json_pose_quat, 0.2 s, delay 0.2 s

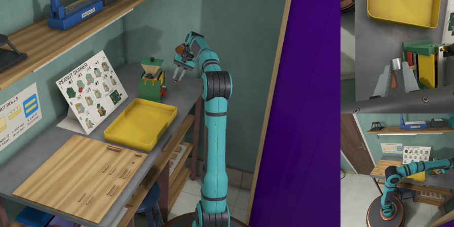R 742 192 157, -12 38 -92, 2 93 38, 21. Base. Camera -1182 163 1146, 84 3 -54, 5 -100 2
{"arm": {"position": [0.742, 0.192, 0.157], "rotation": [0.061, 0.000, -0.980, -0.192], "gripper": 0.021}, "base": [0.000, 0.000, 0.000]}

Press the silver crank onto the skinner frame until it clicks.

{"arm": {"position": [0.859, 0.201, 0.149], "rotation": [0.173, -0.012, -0.961, -0.216], "gripper": 0.000}}
